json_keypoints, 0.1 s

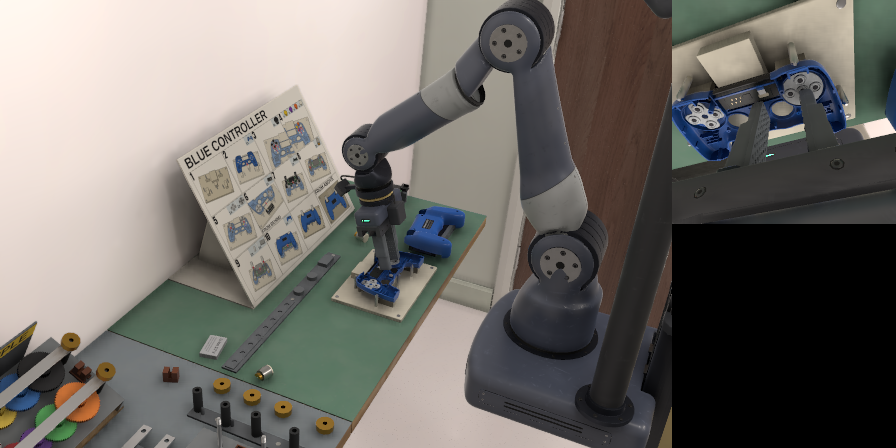R 373 1 43, -27 0 -96, 0 -100 0, 30. Base. Camera -60 1180 858, 36 -78 -51, -90 -44 4
{"arm": {"points": [406.0, 1.2, 158.6, 373.5, 26.1, 43.1, 373.4, -23.7, 43.1]}, "base": [0.0, 0.0, 0.000]}

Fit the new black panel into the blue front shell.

{"arm": {"points": [405.5, 1.4, 164.9, 374.0, 26.1, 49.1, 373.9, -23.6, 49.2]}, "base": [-0.1, 0.2, 0.000]}
